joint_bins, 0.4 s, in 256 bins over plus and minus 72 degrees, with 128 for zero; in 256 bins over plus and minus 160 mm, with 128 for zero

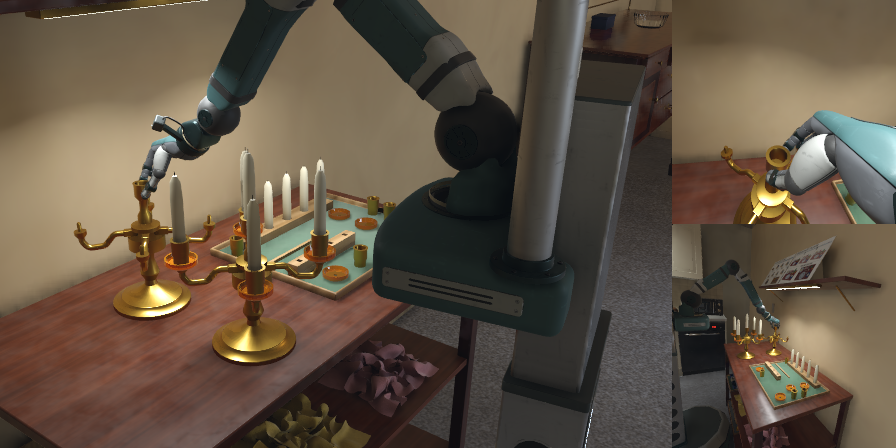R joints 7 41 106 -16 45, 701 -43 1007, 37 38 -85, 75 -66 3, 14, tips 15 28 124, 15 68 125, 6 45 63. Torso joints 735. Base. Camera -178 981 1503, 38 -83 -40, -90 -43 2

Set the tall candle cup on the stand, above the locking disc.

128 128 128 128 128 65 127 111 131 127 145 131 128 128 130 128 128 128 128
